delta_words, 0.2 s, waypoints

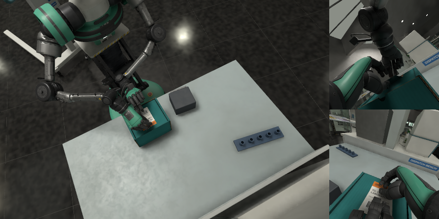R -171 952 399, 45 89 7, 48 -17 -86, 6, tips 15 36 125, 24 57 125, 6 57 125, -10 40 66, -21 39 60. L -209 938 459, 51 43 -75, -24 90 36, 18, tips 15 -29 124, 24 -61 126, 6 -61 125, -10 -42 64, -21 -38 58. Base. Camera 1099, -8 89 44, 100 9 0

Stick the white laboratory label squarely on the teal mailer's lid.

R down 6 tipaway 0 open 4t500499499i500500500m500505503r500500500l500500500 L left 2 away 2 tipaway 0 close 2t500498500i500500500m500501500r500501501l500500501 B500500500
